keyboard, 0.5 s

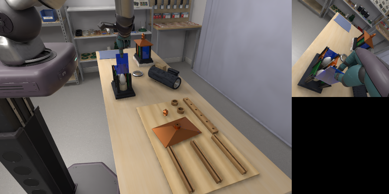R -131 304 855, -1 100 3, -24 -3 97, 0, tips 16 39 125, 16 53 126, 7 45 64, -10 42 58, -22 41 52. Base. Camera 578, 0 56 83, 100 -1 0

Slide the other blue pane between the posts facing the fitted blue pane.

-
